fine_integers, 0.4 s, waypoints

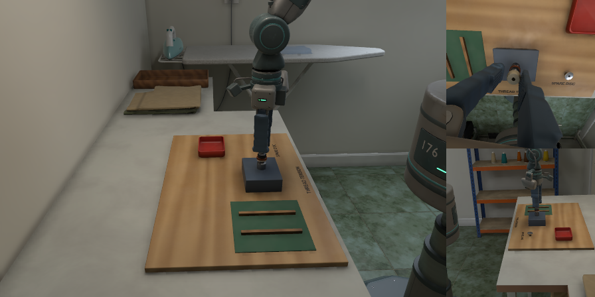R 566 -128 111, 0 0 -100, -49 -87 0, 31. Camera 874 569 472, -26 -86 -45, -96 29 -1
56635,-12815,11079,30357,-7946,60,3148

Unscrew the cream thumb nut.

55984,-12205,11079,25294,-18683,77,3148
